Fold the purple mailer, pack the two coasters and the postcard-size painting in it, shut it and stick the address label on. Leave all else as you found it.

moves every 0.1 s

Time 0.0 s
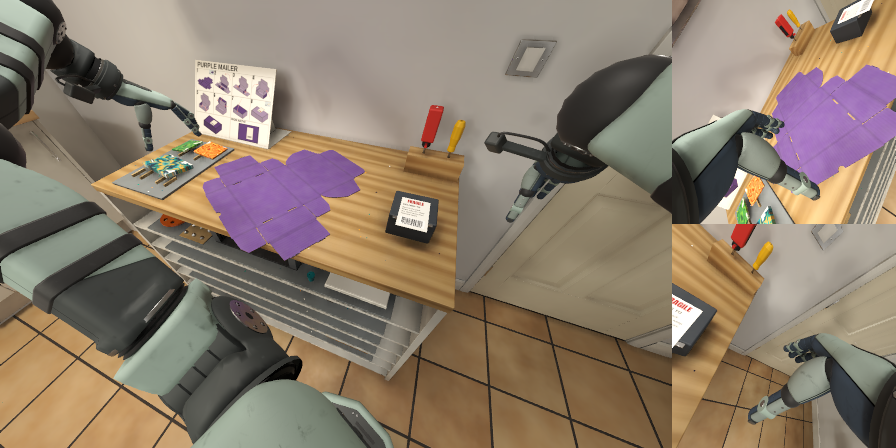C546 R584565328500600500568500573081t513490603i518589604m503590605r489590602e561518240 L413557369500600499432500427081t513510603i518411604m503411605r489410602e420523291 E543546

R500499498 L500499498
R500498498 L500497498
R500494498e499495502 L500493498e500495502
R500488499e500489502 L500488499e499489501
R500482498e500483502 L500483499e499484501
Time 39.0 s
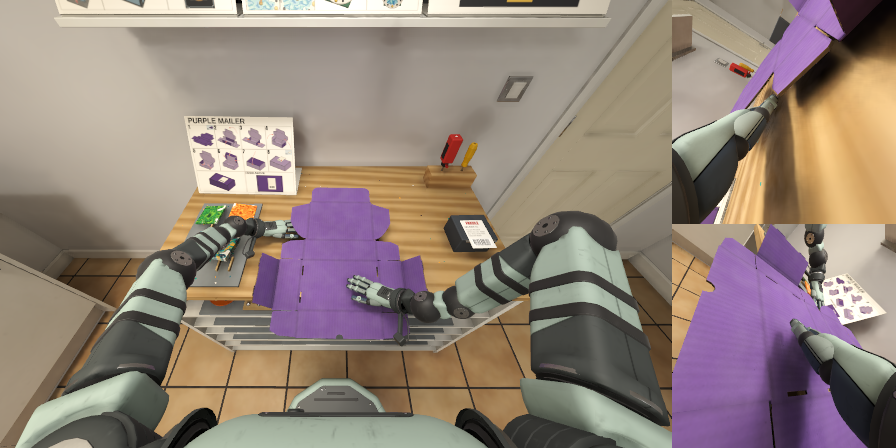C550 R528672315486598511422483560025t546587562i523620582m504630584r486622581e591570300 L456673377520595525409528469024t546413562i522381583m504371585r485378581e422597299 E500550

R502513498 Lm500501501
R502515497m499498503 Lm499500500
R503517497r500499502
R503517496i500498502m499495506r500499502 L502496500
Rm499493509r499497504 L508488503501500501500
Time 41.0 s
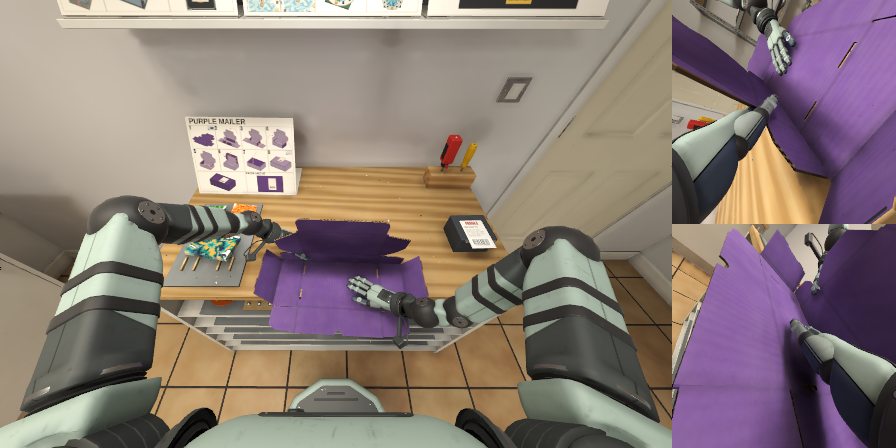C550 R528676317481597516424475560026t546587562i523621581m504631584r485622581e592578300 L470662353509598517401508507025t547413562i522379577m504371585r485378581e424567304 E500550

L501509486t499499500
Rm500484515 L501509488498500501500t501500500i503499501
Rm500484515 Lt499499500
Ri500491509m500483515 Li505500502
Li506501503
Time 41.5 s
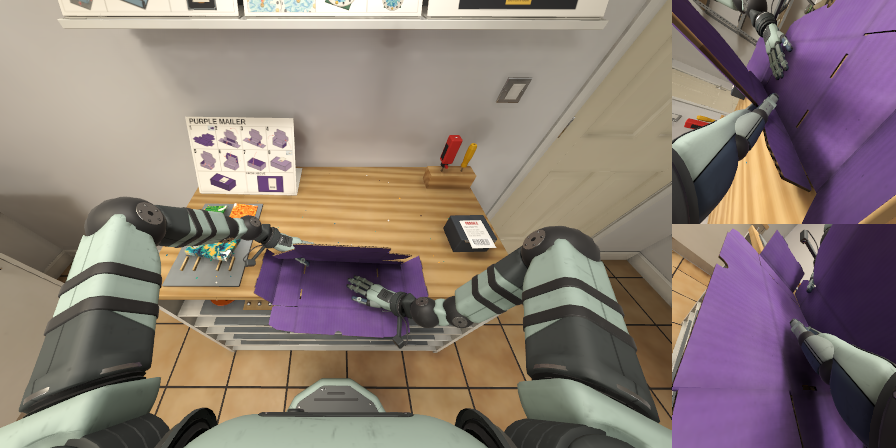C550 R528675317481597516424475560025t546587562i523620582m504630584r485621582e592578300 L470664350510598515401509506026t549413562i518377577m504371585r485378581e423567304 E500550

Lt497499501i506502503
Rm500483515 L501503499i507502504
L501498508502502502500i507503504
L502493517505503502500t497499501
Rm501482515 L501492521507502501500t499500500i508502502
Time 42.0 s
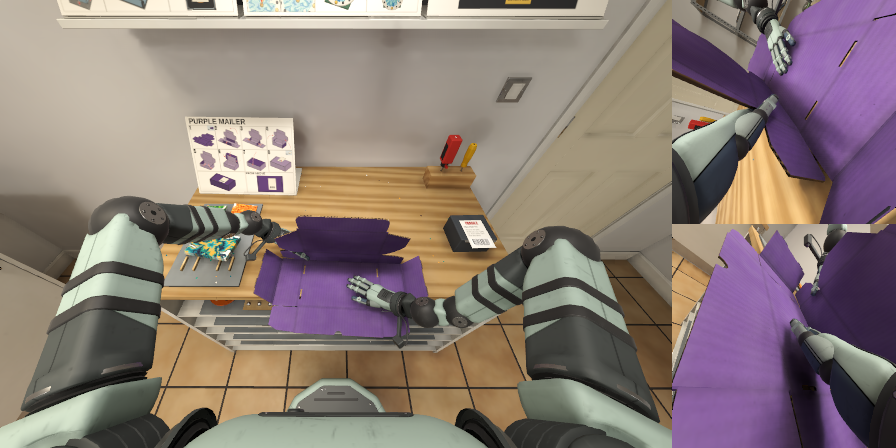C550 R527675317481597516424475560025t546587562i523620582m504630585r485621582e592578300 L470662355509598519401508508025t548413563i522380581m504371585r485378581e424567304 E500550

Rm500482516r501491508 L499493522508500498500t499500500i507502502
Ri500491508 L494491522508499494500
Rr500492508 L489491524507499492500t495498500
Ri500492508r500491509 L489496528504499494500
R504511492 L490502530t494498500
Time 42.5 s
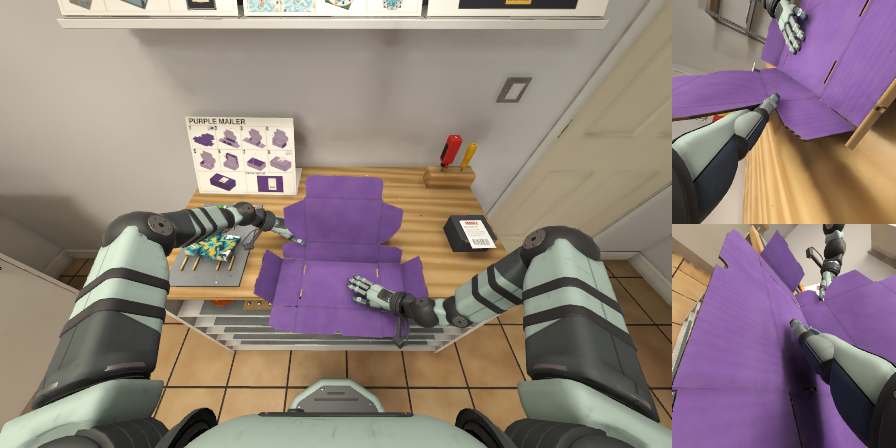C550 R528675317481597516424475560025t546587562i522620582m503629585r485621583e592578300 L467659370517594530402516508025t550414562i528381583m504371585r485378581e423575304 E500550

R503499494m501481516r501492508 L484504525t494498500i501500499
R502488495 L474503517i500499498
R501482495i500494506 L468500508498499501500t493498501i495498498
R499480497497498496500i500501499m500489509r500501499e497472500 L465498500495497503500t500500501i494498499
R494478503497491495500i500507493m500497503r500506495e490467501 L466494493490492506500t503501500
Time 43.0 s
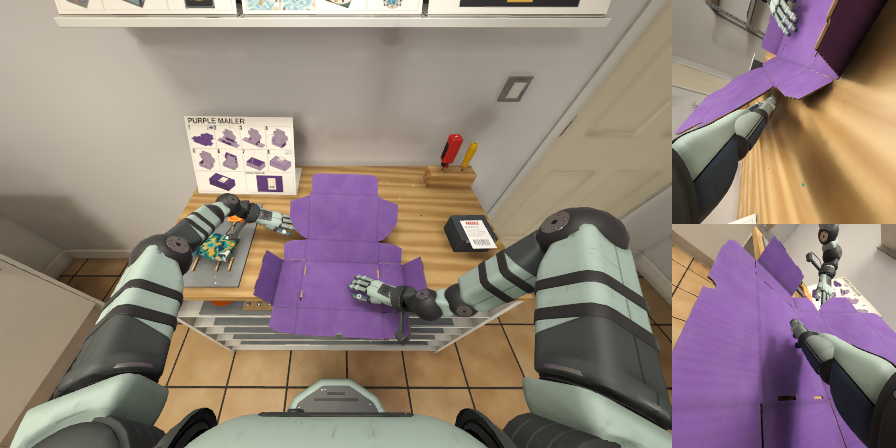C550 R527667316486598511421483559013t546587563i523614589m504612600r486615589e592567299 L451660375514596524401513503024t544412563i524379581m504371585r485378581e423589302 E500550

R490476510497484495500i500507492m500511491r500507493e479461504 L467491490485489509500
R488475513497481494500i500505494m500515487r500505494e473462504 L467489489482488510500
R488476513497481494500m500513488 L469489488482488510500
R488476513498481494500 L471487483482488511500
R488476512498481495500m500503497 L476486476482488511500
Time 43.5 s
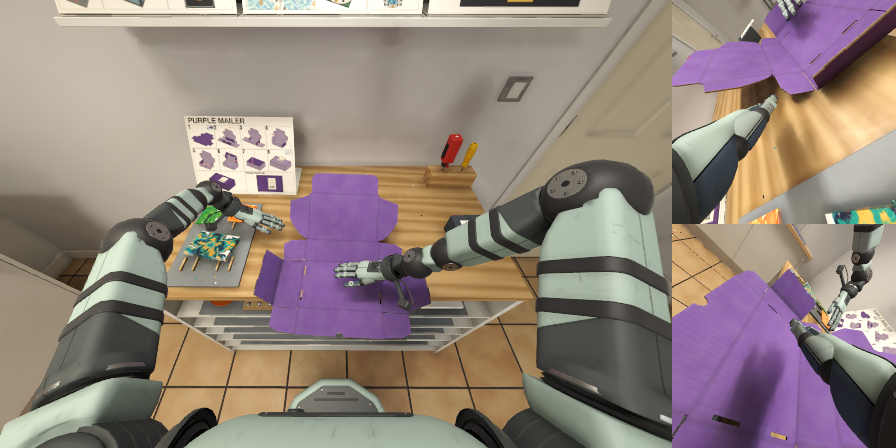C550 R521653323495600503404494528024t546587563i523620581m504628587r486619585e580548299 L433654367493599492402492480025t547413562i523379581m504371585r485378581e420578302 E500550

R488476512498481495500 L485485468482488510500
R490478511498483495500 L493487465483489509500
R494486506 L497492477490493506500
R499496502500497499500
hold
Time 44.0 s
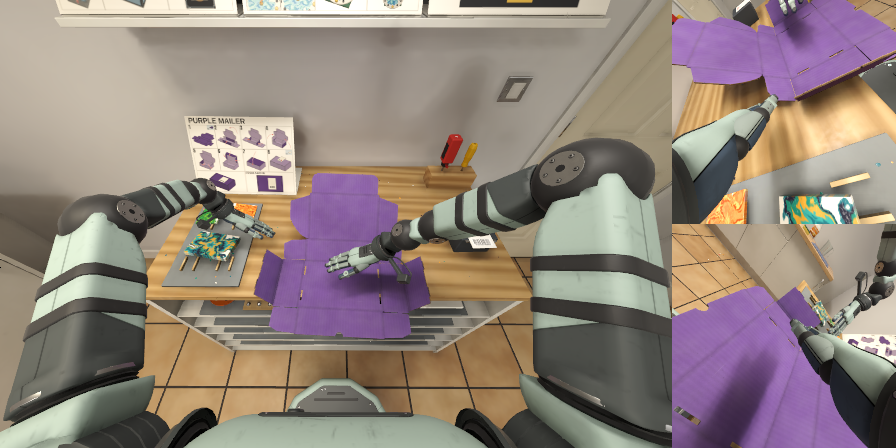C550 R518646327501600501400501508025t546587562i523620581m504629586r486619585e572541299 L429650356485595472408477470025t547413562i523379581m504371585r485378581e419563301 E500550

hold
hold
R500499498
R500499497 L502499498
hold
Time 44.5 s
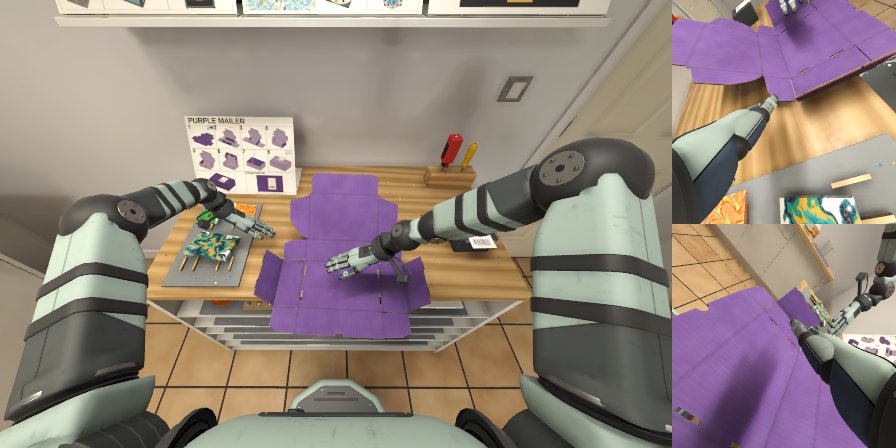C550 R518646327501600501400501508025t546587562i523620581m504629586r486619585e572541299 L430650356485595472407477470025t547413562i523379581m504371585r485378581e419564301 E500550

hold
R501500499r500501499
Rt504498501i499499502m500499500
Rt517482511i498491510m499494506r500499500
Rt518457527i497483516m499483513r501489509
Rt497434537i496475518m499473516r503482513 L501499498
Rt460423532i497481512m500472513r503479512
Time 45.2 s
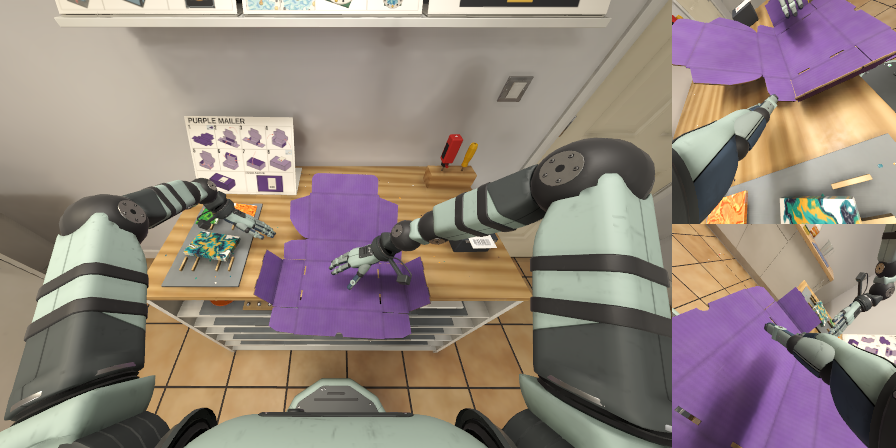C550 R518646327501600501400501508045t564551587i520605596m503612598r487609594e572541299 L430650356485595472407477470025t547413562i523379581m504371585r485378581e419564301 E500550

Rt454442518i498485508m500480507r503481508
Rt463466503m500487503
Rt482484497
Rt492492498
R498508501500499501500t496496499
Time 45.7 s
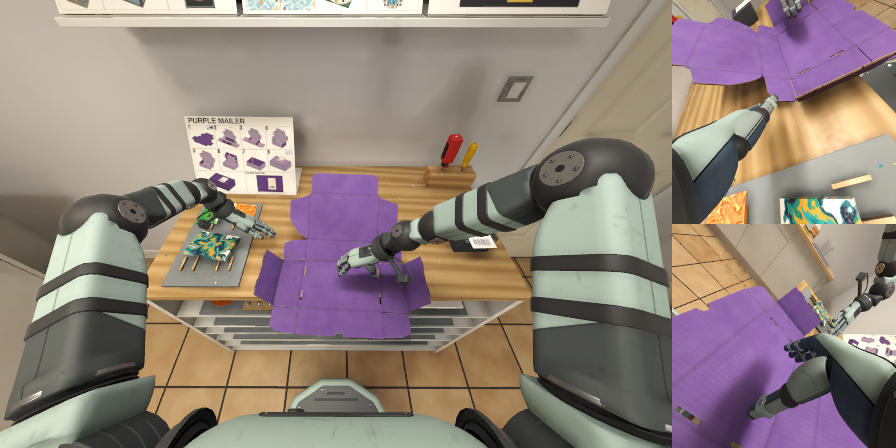C550 R518646327501600501400501508081t514491604i518590604m503590605r490591602e572541299 L430650356485595472407477470025t547413562i523379581m504371585r485378581e419564301 E500550

R493522504500498501500
R489532506500498501500
R488533507500497502500
R492528504
R497521500
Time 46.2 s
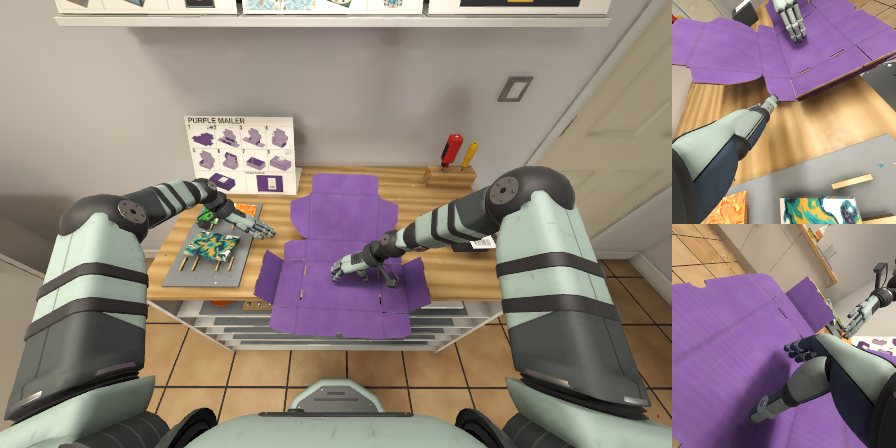C550 R513661329498600500400498504081t512489603i518590604m503590605r490591602e567555305 L430650356485595472407477470025t547413562i523379581m504371585r485378581e419564300 E500550

R500514498
R501509498
R502510499
R502513499
R503513499 L500501501499500500500
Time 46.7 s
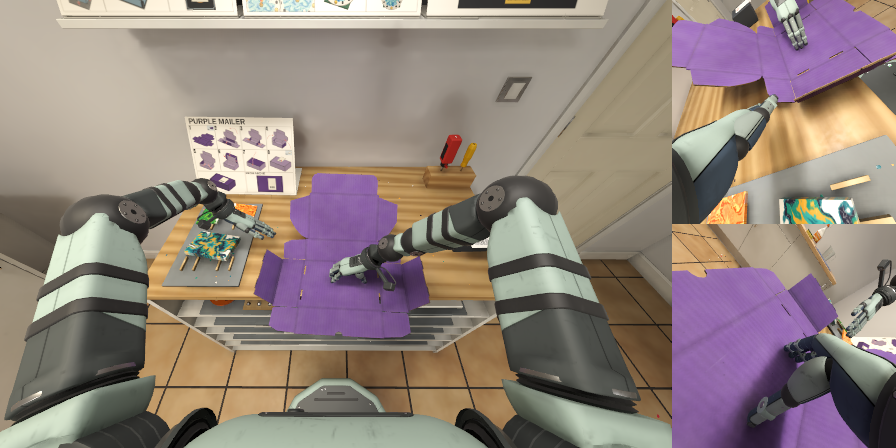C550 R512664331496600502400496504081t513487602i518590604m504588604r490591602e566559308 L430650357485595472407477470025t547413562i523379581m504371585r485378581e419564302 E500550

R503513498t500503501m500502501
hold
R504513498t500505502
Rm499503502
Rt500506502 L508507502500501500500
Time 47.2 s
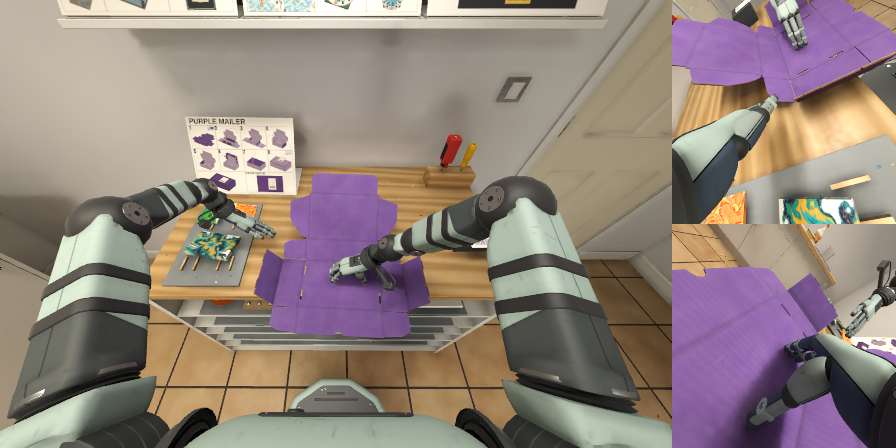C550 R512664332496600502400496504081t513487602i518590604m504588604r490591602e566559308 L430650357485595472407476470025t547413562i523379581m504371585r485378581e419565302 E500550

Rt500506502m499504502 L520519506500503500500
Rt500506502m498504502 L529527509500503500500
Rt500507502 L531528509500502500500
L522521506500502500500
L509510503
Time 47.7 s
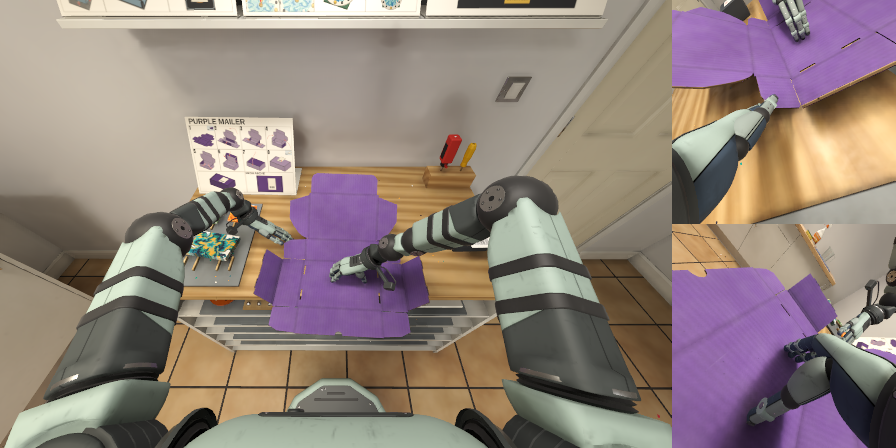C550 R511664331496600502400496504081t513488603i518589604m504589606r490591602e566559308 L442662361484595472406476475025t547413562i523379581m504371585r485378581e427578306 E500550

Rt499507502 L499498492
L495491475
Rt499508502 L497486465501499501500i500501500
Rm497504500 L504482461502496502500e484446485
L512479462504494503500i501499499e486449482
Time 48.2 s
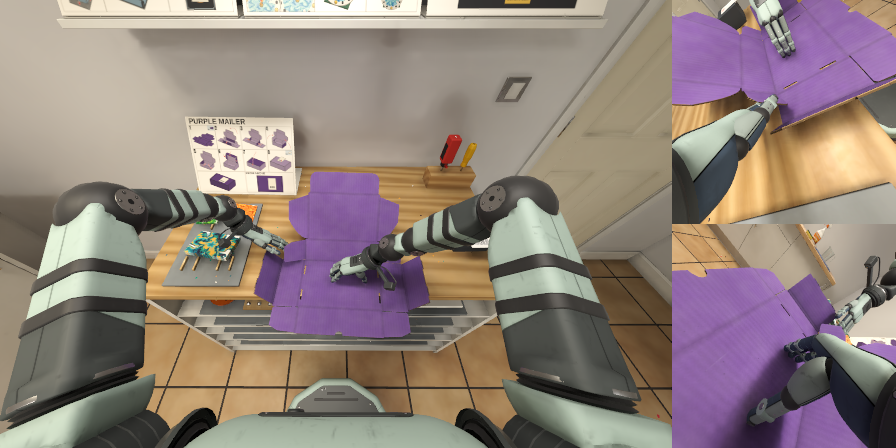C550 R512664331496600502400496504081t513488603i518589604m504589605r490591602e566559308 L443656346483595474408475470025t547413562i522381582m504371585r485378581e422558302 E500550

L521482470511503502500i501500500
Rt499509503 L528488480518512501500i501500500
L533493488513508502500i502500499
Rt500509503 L535495493504499503500
L531499503499499505500i500499499
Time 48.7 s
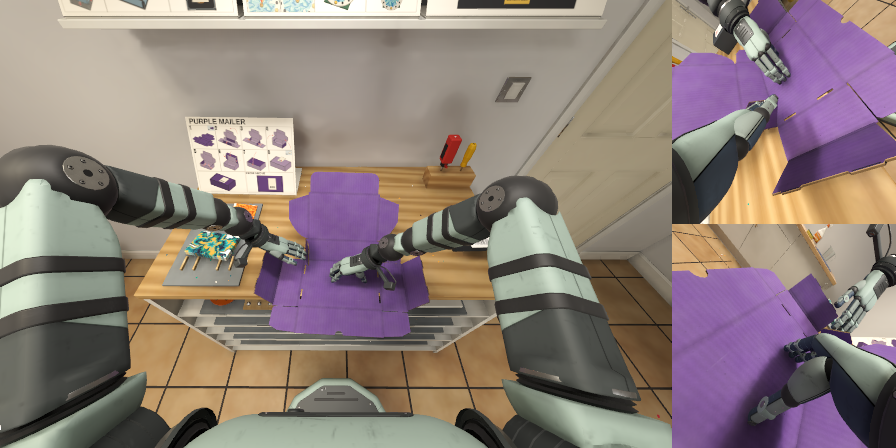C550 R512664332496600502400496504081t512489603i518590604m503590605r490591602e566559308 L458650338476597494407475472025t547413562i523380581m503372586r486378581e425542298 E500550

L525502511498505506500m500499500
L521507514498505504500
Rt500509502 L517510512499502501500m500499499
R501505498 L507501505500502498500m500501501
R501496498 L498489497501503496500
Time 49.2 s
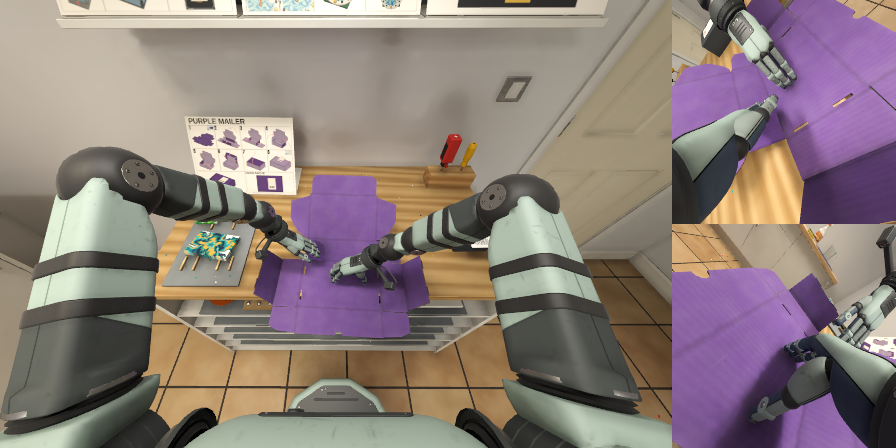C550 R512664331498600501400498504081t512492604i518590604m503592605r490591602e566558307 L467651342473596494406472478025t547413562i522379581m504372587r486378581e435545301 E500550

R500488499m498502501 L494482492501504496500m500500499
R500479498t500504501m500499500 L496480489501504496500m500499498
R511462495498502498500t500495499m502497500 L501481487501504495500m500498497
R523449493496505497500t500493498e519458480 L507485486500503496500m500499499
R536452497495506496500t500493498e526462477 L512489486500503496500
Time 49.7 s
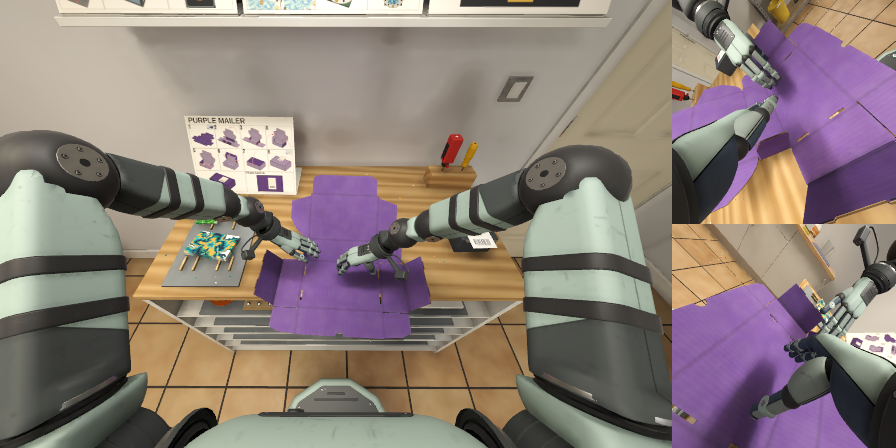C550 R519646329501600497400501509081t512492604i518590604m503591606r490591602e571544301 L468642336480598497403480485025t547413562i522379581m504371585r486378581e430537296 E500550

R547463503495506496500m501499500e527473478 L516492487500504496500
R554477509494506496500 L518496488501504496500
R557488512494506496500m500499500 L519499489501503496500
R557493513495506496500 L519499489500503496500
R558493513495506496500 L519499488500504495500
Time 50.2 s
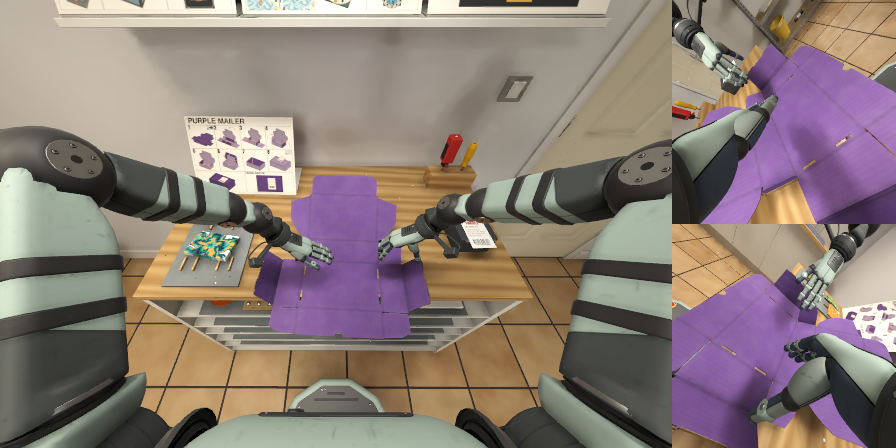C550 R546636334507599487402509519081t512490603i518590604m504590606r490591602e584535291 L476641331487599498401487490025t547413562i522379581m504371585r486378581e430536295 E500550

R557495513495506496500 L519499488501504495500
R554498515495506496500 L518499488501503496500
R550506521495506496500 L512500492
R545515526495506496500 L504500497500501499500
R539522531495506496500
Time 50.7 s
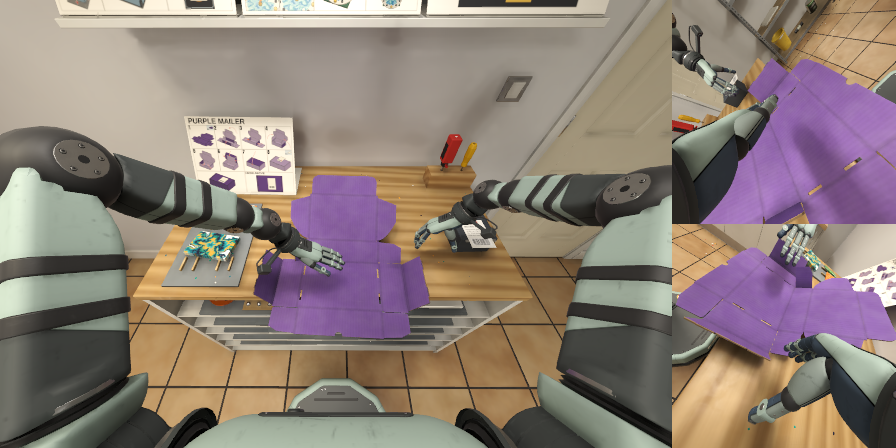C550 R577639346512596475406519529081t512490603i518590604m503590606r490591602e591545293 L484641327492600500400492495025t547413562i522379581m504371585r486378581e431536296 E500550

R533525532495506496500
R520517520497504497500
R507505506
hold
hold
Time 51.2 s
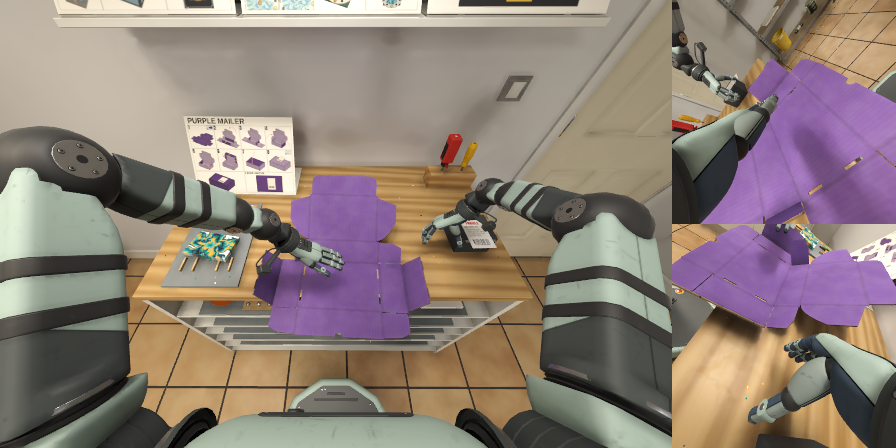C550 R584645353513595471408523533081t512490603i518590604m503590606r490591602e590559298 L484641326492600500400492495025t547413562i522379581m504371585r486378581e431536295 E500550

hold
hold
L499501500
R498499500 L498501501
hold
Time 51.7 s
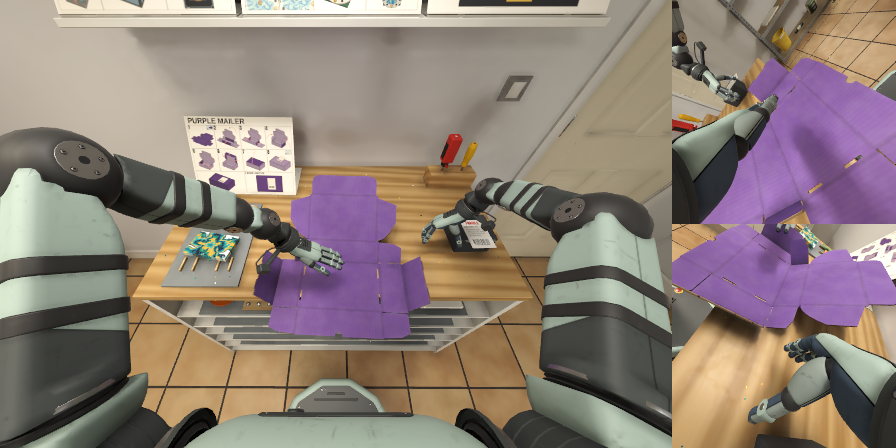C550 R584645354514595471408523533081t512490603i518590604m503590606r490591602e590559298 L484641327492600500400492495025t547413562i522379581m504371585r486378581e431537295 E500550

hold
hold
Li500500501
Lt509506504i499504505m500502502r500501501
Lt519527517i498512512m500511510r500505505
Lt512553532i496524519m500524516r502512511
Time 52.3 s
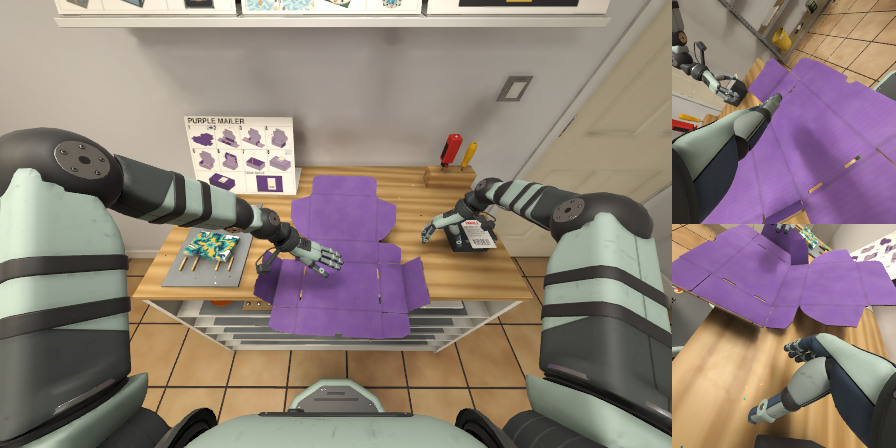C550 R584645354514595471408523533081t512490603i518590604m503590606r490591602e590559298 L484641327492600500400492495028t556420567i522384586m504374589r486379583e431537295 E500550

Lt483572538i496525517m500529516r503522516
Lt451574526i497517511m500526510r503524515
Lt457548511i499511505m500517504
Lt470526499r501511504
Lt489511497
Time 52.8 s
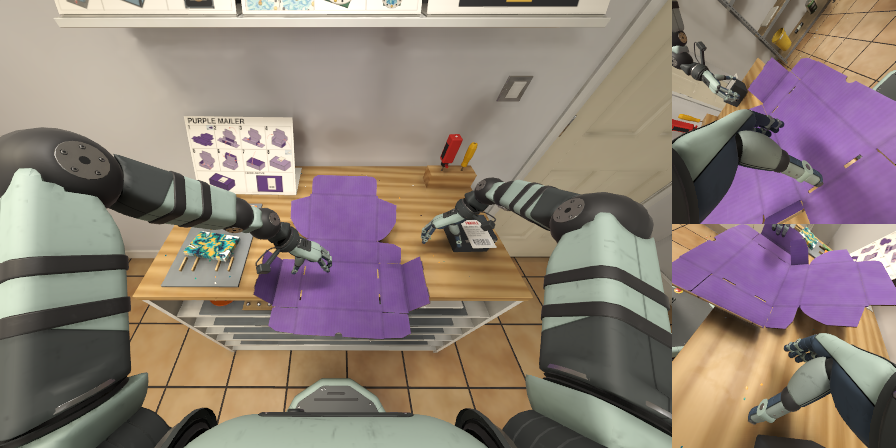C550 R584645354514595471408523533081t512490603i518590604m503590606r490591602e590559298 L484641327492600500400492495081t521503605i518411604m504408605r489406601e431537295 E500550

Rt501501501 Lt494505499
Rt513507502i501505498m500503499
Rt540532498i502515492m500513497r499506498
Rt550557483i504526482m500522493r498513494
Rt534574466i504524481m500531485r497523487
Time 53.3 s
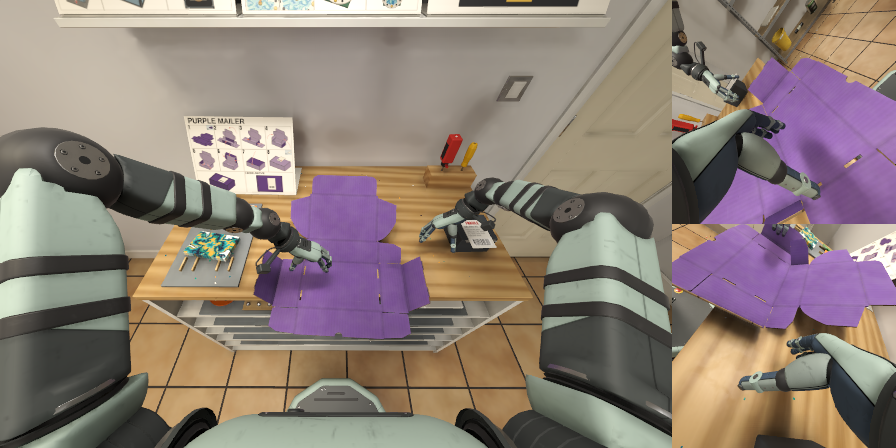C550 R584645354514595471408523533074t550516602i520602598m503602603r489596600e590559298 L484641327492600500400492495081t513510603i518414605m504410605r489410602e431537295 E500550

Rt499570461i503516486r497521486
Rm500513490
Rt482523485i500504495m500507493r498508493
Rt491508496i500504496r499506494
R498501498t495503499 L501502499
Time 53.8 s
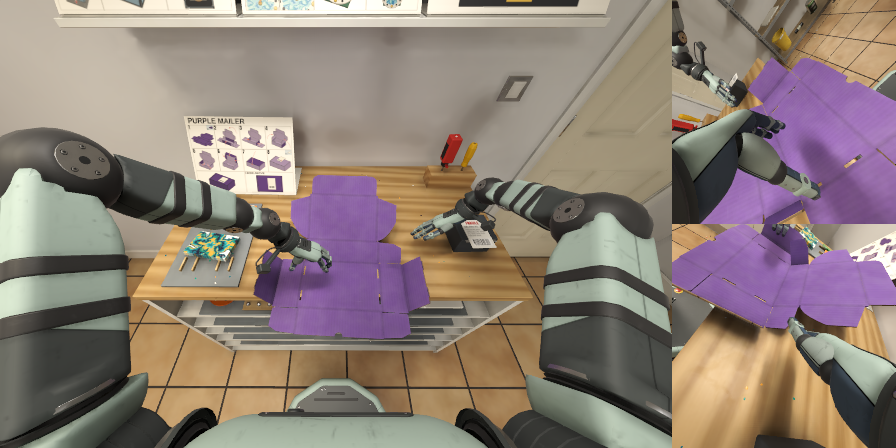C550 R584645354514595471408523533023t549586562i522617586m503628587r485620584e590559298 L484641327492600500400492495081t513510603i518414605m504410605r489410602e431537295 E500550

R494509498i500501498 L509512501500501498500
R491516498i500500499 L517524503500503497500
R493512499i500502497 L521530505500504496500
L522530505500504496500
L521529504501503496500
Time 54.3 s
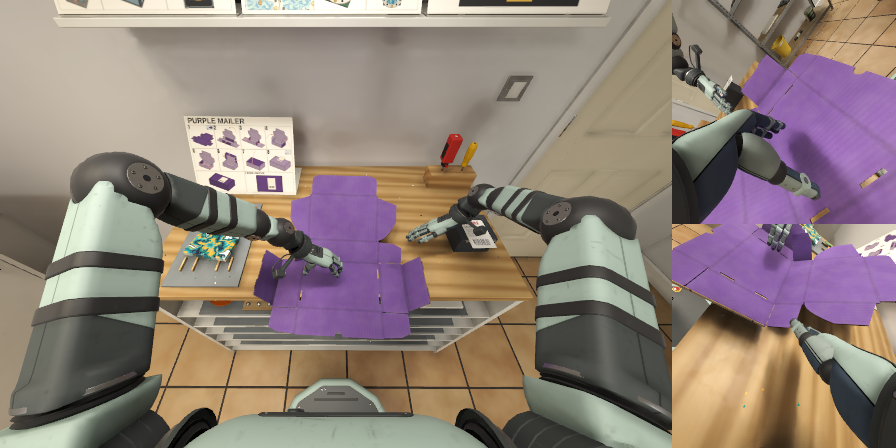C550 R581650353514595471408523533024t547587563i522619583m503628586r485622582e589562299 L492652329497600499400497500081t513510603i518414605m504410605r489410602e437549302 E500550

L519528503501503496500
L512523502
L503517500
L499511499
L499508499
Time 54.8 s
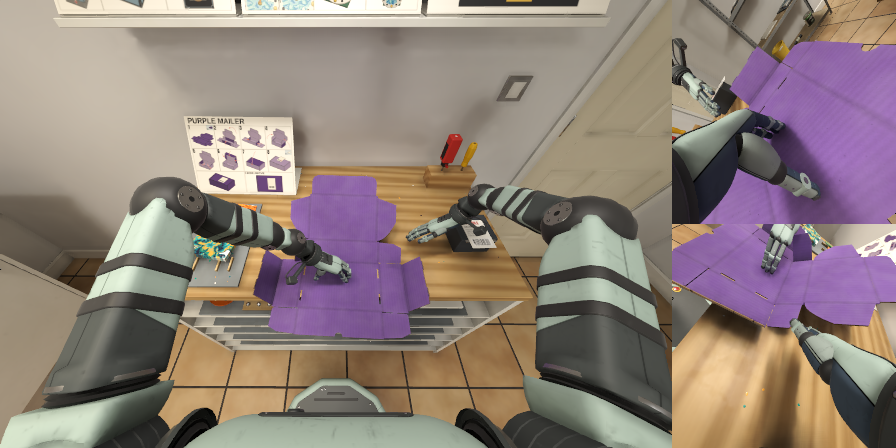C550 R581650353514595471408523533024t547587563i522620581m503628586r485622582e589562299 L499664331501600500400501503081t513511603i518414605m504410605r489410602e441560306 E500550

L498510499
L498512499i500496498m499500501
Li500495498
R500501501 Li500494498m499499502
Lt499497501
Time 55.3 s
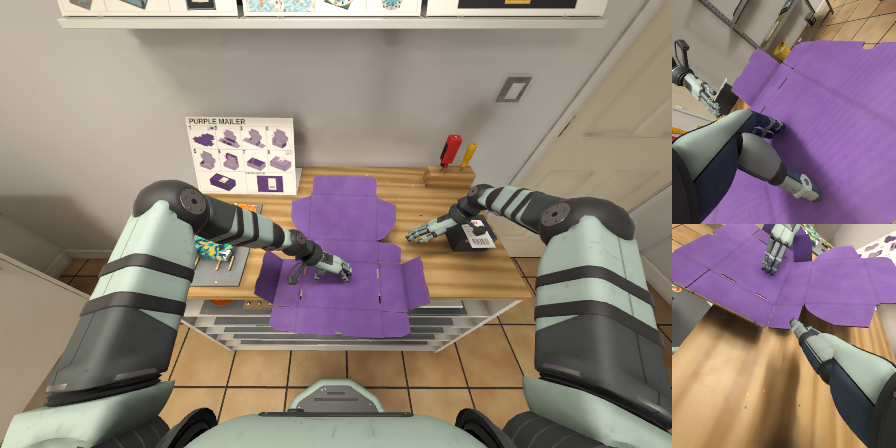C550 R582650354514595471408523533024t547587563i522620581m503628586r485622582e589563301 L500665332503600501400503503081t513513602i518413605m504412604r489410602e441562308 E500550

Lt499496501i500495498m498498502
L496512498i500499500m498497502
Li500501501
L497512498499500503500t499495502m497497502
R501500501
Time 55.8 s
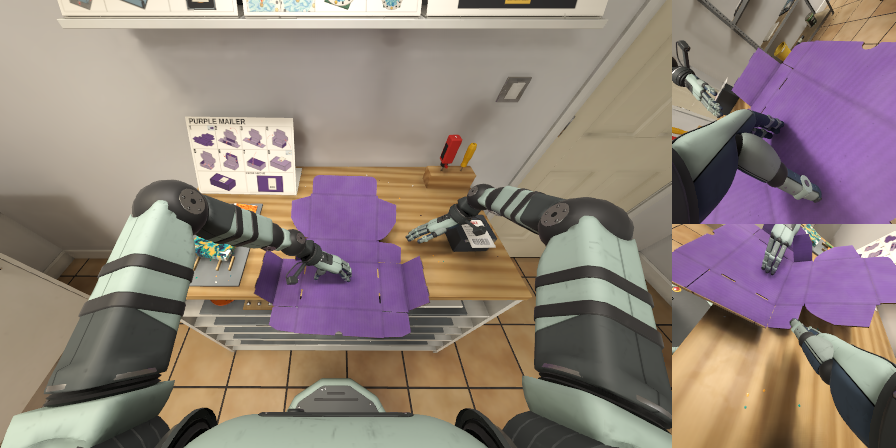C550 R582650354514595471408523533024t547587563i522620581m503628586r485622582e589563301 L500665332504600501400504504081t513512603i518411604m504411605r489410602e441562308 E500550

Lt498495502
R501500501 Lt498495501m497496501
hold
Lt498495502
R494507501
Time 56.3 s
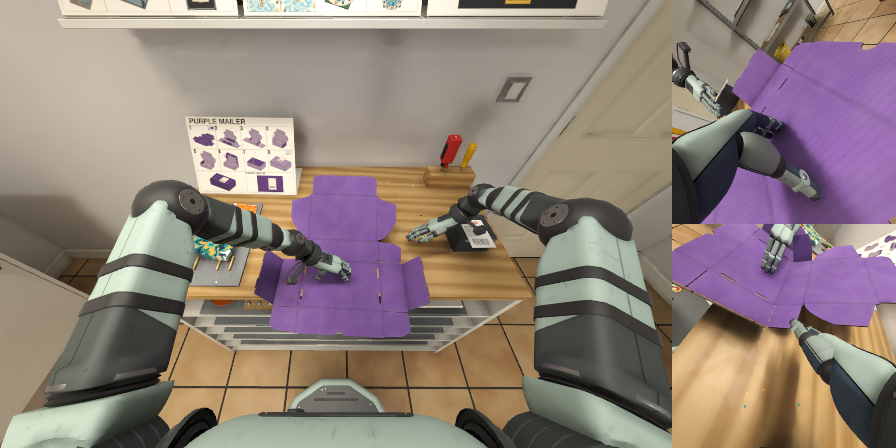C550 R582650355514595471408523533024t547587563i522620581m503628586r485622582e589563301 L500665332504600501400504504081t513511603i518412605m504411605r489410602e441562308 E500550

R485518503
R478526505
R476529505
R481523504 Lm497496501
R491511502 Lm497495500
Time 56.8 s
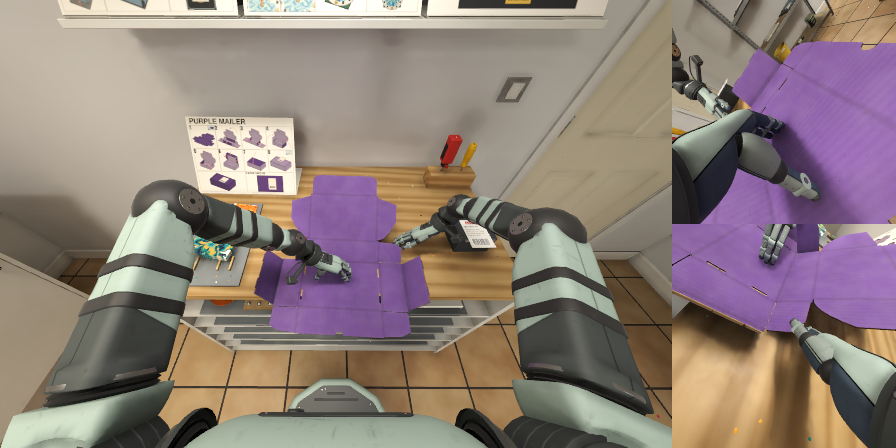C550 R572662356514595471408523533024t547587563i522620581m503628586r485622582e584572305 L500665332504600501400504504081t513511603i518412605m504411606r489410602e441562308 E500550

R499500490
R502493470 Lt499494502
R498484458501502499500
R489476456503505497500i501500500e509443482
R480476464508501496500i502500500e502448481 Le501510502
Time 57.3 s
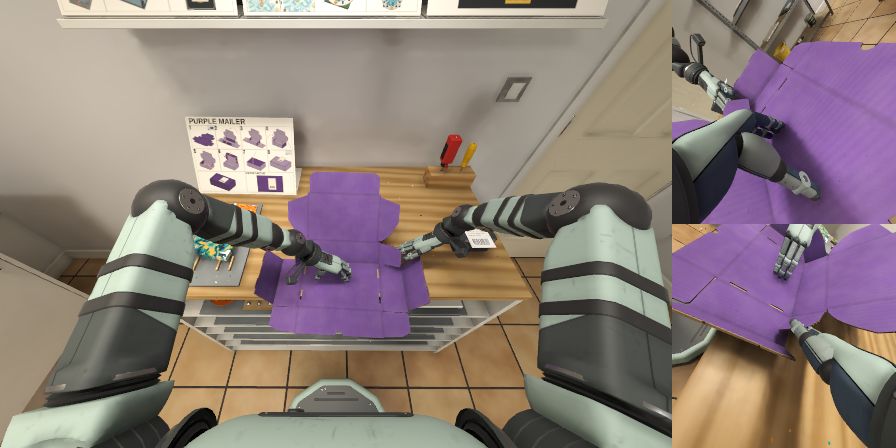C550 R570656341515595473410524537025t547587563i521620581m503628586r485622582e588553299 L499665332504600501400504504081t513511603i518412605m504411605r489410602e441562308 E500550

R473482477516491497500
R468489489515489497500
R465494495506498496500 Lm497495500
R468498501500502495500i502501499
R473501510498497495500i500501500m501501500
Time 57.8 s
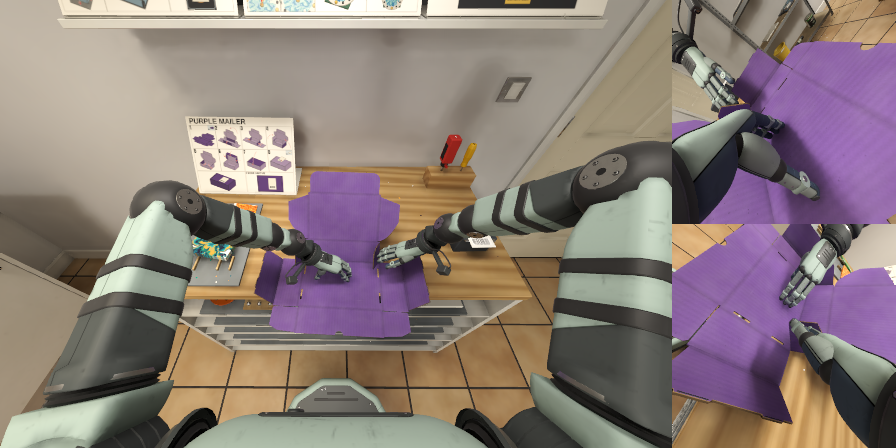C550 R554650336524597492410525535024t547587563i523620581m503628587r485622582e580539297 L499665332504600501400504504081t512510603i518412605m503410605r489410602e440562308 E500550

R478506515498495496500
R482512515499497498500m502501499
R489504504500500501500
R499485488502502505500m501497502
R506473475503504508500m500502497 Lm497496501
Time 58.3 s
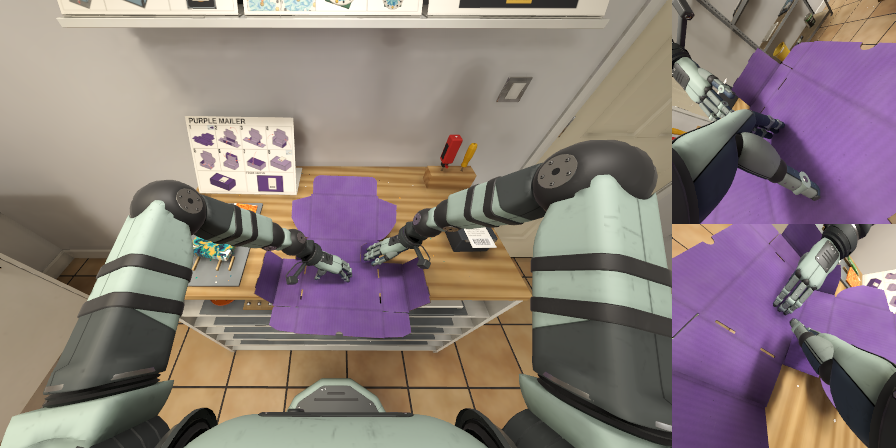C550 R546650338525596492409526532024t547587563i523621581m505626590r485622582e574540299 L500665332503600501400503504081t513510603i518412605m503409605r489410602e441562307 E500550

R509471468503505509500m499503496
R513476466503505508500 L499507499
R516484464503504508500i500500499 L499499499
R519490460503504508500e540492466 L500490499t500496501m498498500
R521493458503505508500i499500500e541497464 L501482499m500501500
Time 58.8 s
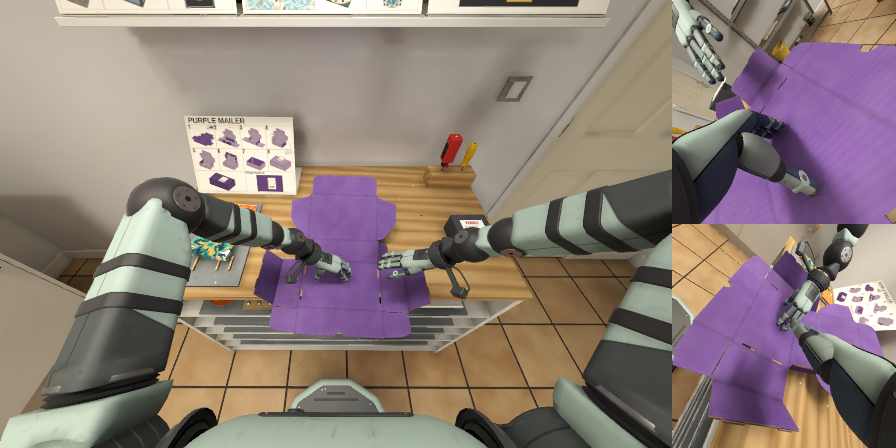C550 R552639318509600497409509541024t547587563i523621581m504626589r485622582e593529280 L499663331502600500400502504081t512506604i518412605m501406606r489410602e440559306 E500550

R516495465502504506500e530500471 L500482498t500502500m502504500
R506497481i500500501 L499490497t501504499m503503500
Lt501504499
hold
L498501501
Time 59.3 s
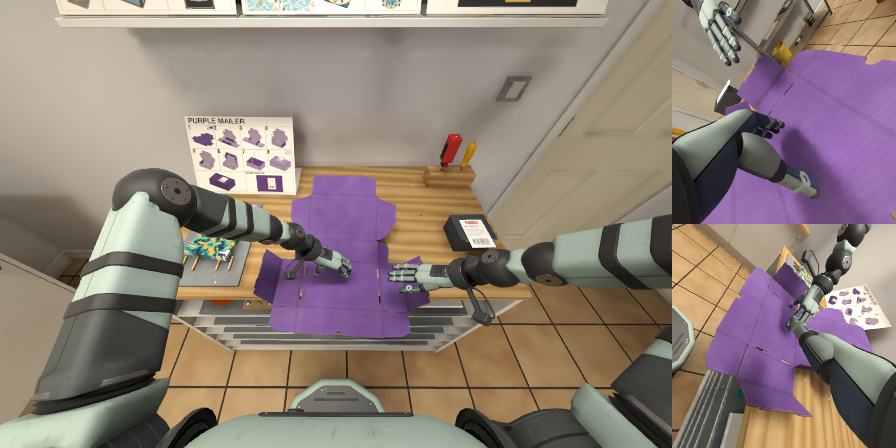C550 R556638310503600498410504544024t547587563i523621581m504626589r485622582e600529273 L499658331501600500400501503081t513510604i518412605m503410606r489410602e439556306 E500550

Lt500501500
hold
R500500496 L500498496
hold
hold
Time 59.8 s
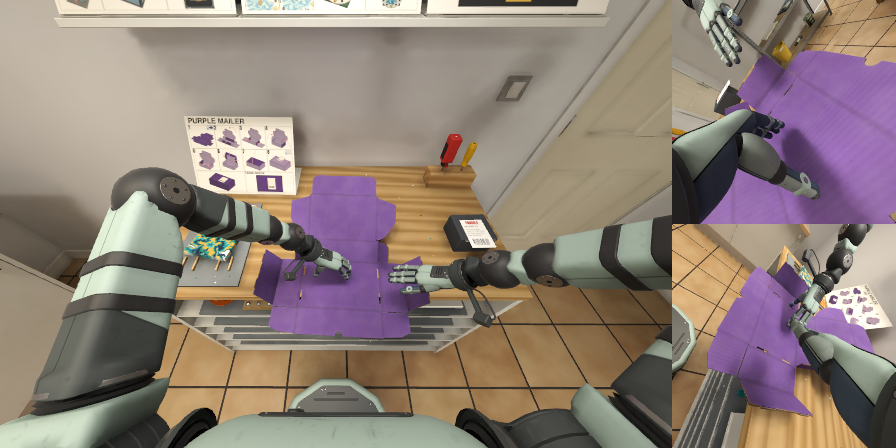C550 R556638309504600498410504544024t547587563i523621581m504626589r485622582e600529273 L499658330501600500400501504081t513510603i518412605m504410606r489410602e439555305 E500550

hold
B497500499
B485501496
B469503492
R499497493 B457505488
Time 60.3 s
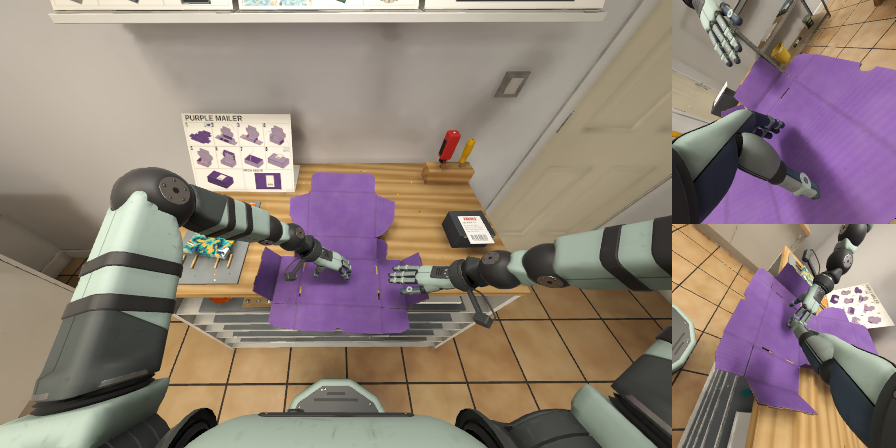C551 R556638307504600497410504544024t547587563i523621581m504626589r485622582e600528269 L499659328501600499400501503081t513510603i518412605m504410606r489410602e439555301 E500550

B454505487
R499498496501500500500 B459504488
B471503492
B487502497
hold
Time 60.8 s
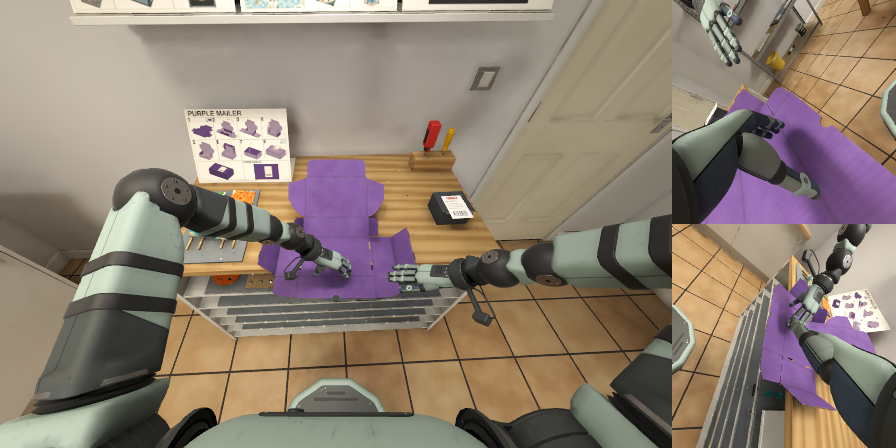C550 R556638311503600499410503544024t547587563i523621581m504626589r485622582e600529276 L499658332501600501400501503081t513510603i518412605m504410606r489410602e439556309 E500550

hold
hold
hold
R499497493
hold
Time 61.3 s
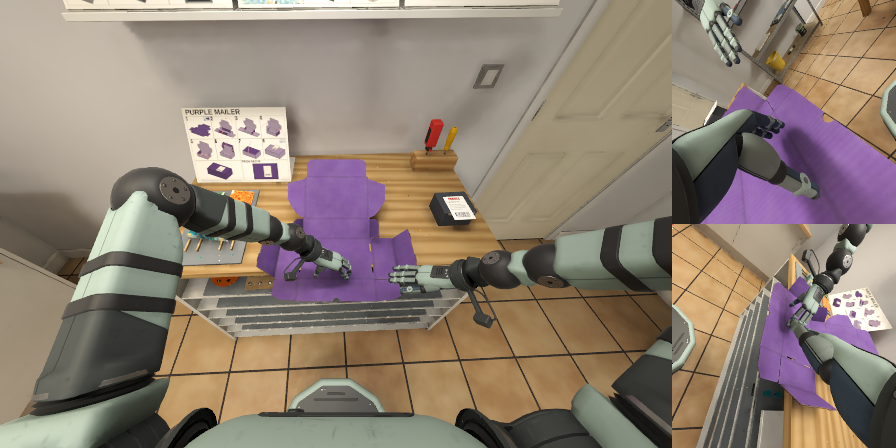C550 R556638309503600499410504544024t547587563i523621581m504626589r485622582e600529273 L499658330501600500400501504081t513510603i518412605m504410606r489410602e439555305 E500550

hold
hold
hold
R494516481499504507500 L497500517500499500500
R488533462497507514500 L494501534
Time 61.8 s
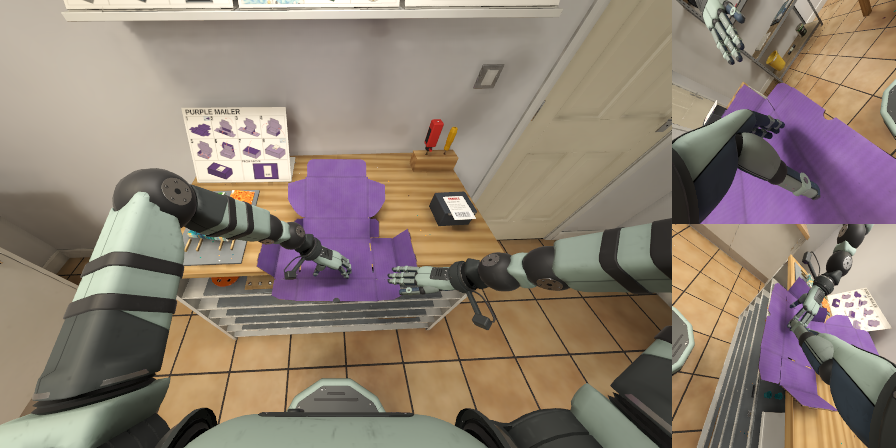C550 R555641306499600498411500546024t547587563i523621581m504626589r485622582e604532273 L499658334501600500400501503081t513510603i518412605m504410606r489410602e440556305 E500550

R485540457496509516500 L494503541500499500500
R484539461496509516500 L494503541500498500500
R482537470496508514500e528565493 L494503537
R480534481497507512500e517561496 L494502532501498499500
R479534487497506511500e503556508 L494503526
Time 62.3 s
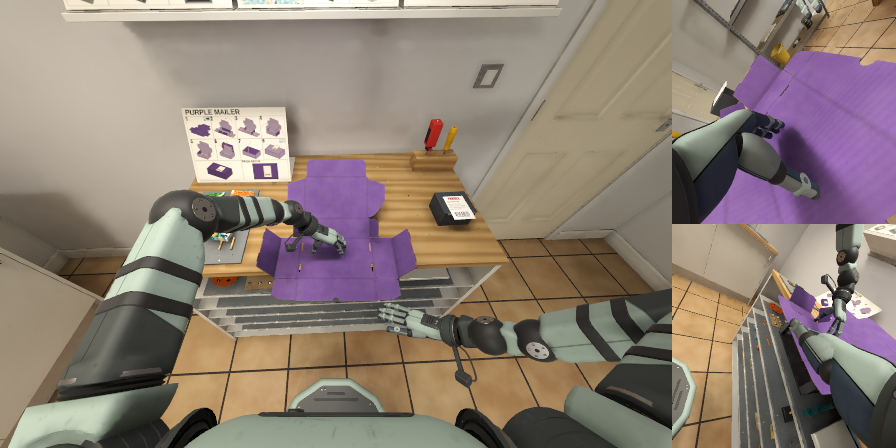C550 R545661288471595493422481560024t547587563i523621581m504626589r485622582e619565272 L495660355502600500400502500081t513510603i518412605m504410606r489410602e442569308 E500550

R478535492497506512500 L496506514
R476535498497507512500e473552534 L498510503500500500500
R473537500498506511500e465552536 L499511499
R470539502498505510500e468555521 L499508499
R472531509498504507500 L499507498
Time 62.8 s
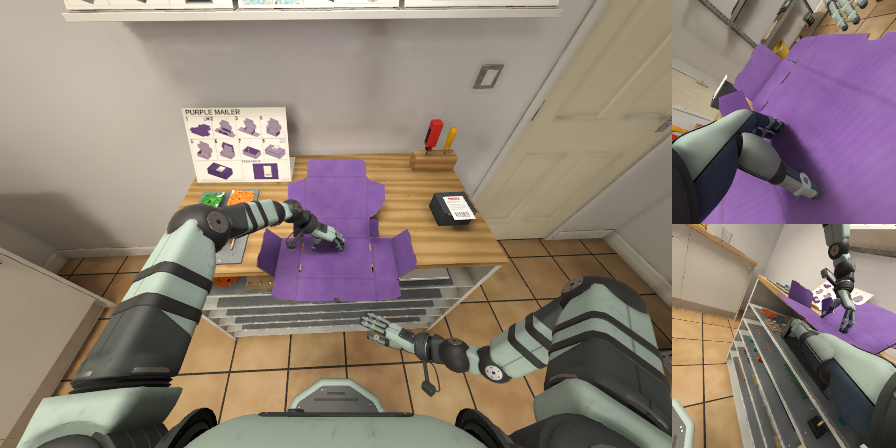C550 R531682288452587492434470569024t547587563i523621581m504626589r485622582e607594284 L495664359502600500400502500081t513510603i518412605m504410605r489410602e444576308 E500550

R478512520 L499509497m499501500
R482499530 L499510498
R483496533 L499510498
R487496526500500500500
R494498513
